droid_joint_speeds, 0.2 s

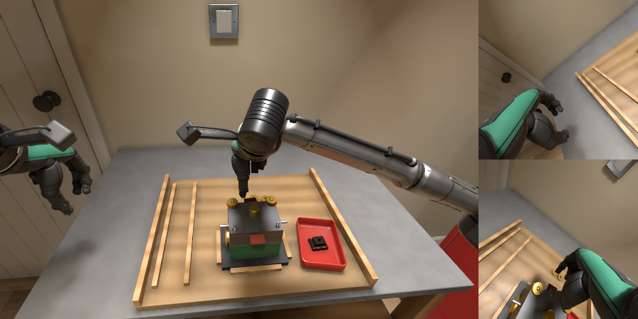R joints 82 33 -69 109 46 -92 66, 531 -49 158, 0 0 -100, 100 0 0, 21, tips 15 22 125, 15 71 126, 7 43 74, -10 40 66, -21 39 60. L joints 67 73 -48 126 62 -81 49, 482 257 186, 0 0 -100, -100 -1 0, 35, tips 15 -22 125, 24 -72 126, 7 -72 126, -10 -41 66, -21 -39 59. Torso joints 235. Base. Camera 151 -7 484, 82 -8 -57, -9 -100 1

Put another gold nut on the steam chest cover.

[-0.12, 0.20, -0.01, -0.39, -0.03, 0.47, -0.39, 0.78, 0.000, 0.000, 0.000, 0.000, 0.000, 0.000, 0.000, 0.000, 0.000, 0.000, 0.000, 0.000, 0.000, 0.000, 0.000, -0.01, 0.02, 0.00, 0.00, 0.00, 0.02, 0.00, 0.63, 0.000, 0.000, 0.000, 0.000, 0.000, 0.000, 0.000, 0.000, 0.000, 0.000, 0.000, 0.000, 0.000, 0.000, 0.000, 0.002, 0.000, 0.000, 0.00]
